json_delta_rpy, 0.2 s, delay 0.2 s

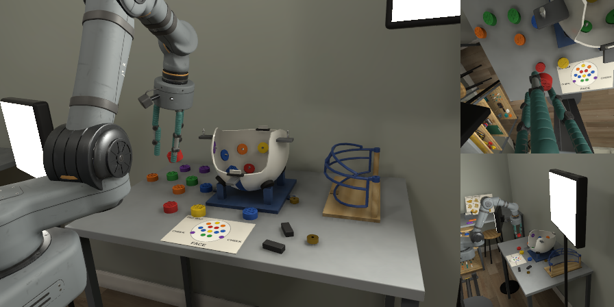R 572 29 182, 7 26 -96, 43 -88 -21, 48. Base. Camera -196 -488 437, 88 38 -29, 38 -92 -7

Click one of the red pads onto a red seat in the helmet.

{"arm": {"position": {"x": 18.7, "y": -42.8, "z": 5.2}, "rotation": {"roll": -1.6, "pitch": -3.1, "yaw": -1.2}, "grip": 0.33}}
